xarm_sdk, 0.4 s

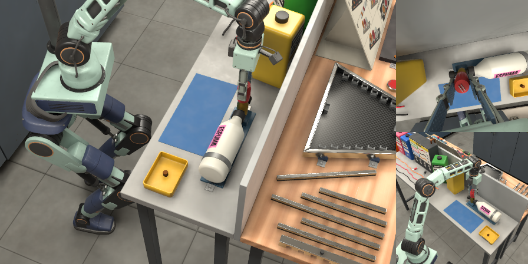R 563 -158 148, 0 0 -100, -23 -97 0, 37. Base. Camera 515 -1156 1278, -5 59 -80, 100 8 -1
arm.set_servo_cartesian([563.5, -157.7, 147.8, 179.9, 0.2, -13.4])
arm.set_gripper_position(226)
base.move(0.0, 0.0, 0.0)

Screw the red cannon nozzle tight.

arm.set_servo_cartesian([563.0, -158.0, 147.9, 179.2, 0.8, 16.5])
arm.set_gripper_position(293)
base.move(-0.1, 0.0, 0.0)
